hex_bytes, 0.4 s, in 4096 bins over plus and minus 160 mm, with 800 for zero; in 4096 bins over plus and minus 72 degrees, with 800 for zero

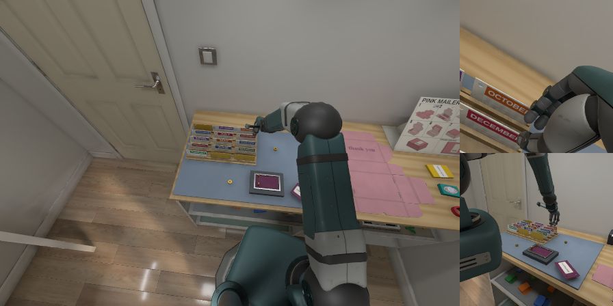R 135 765 626, -21 98 4, 20 1 98, 13, tips 16 34 124, 21 60 125, 4 63 125. Base. Head 26 57. Camera 874, 0 84 54, 100 0 0

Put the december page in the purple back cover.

7F77FC81C800800800D637F27DC80F80081C807800800804800800800800800
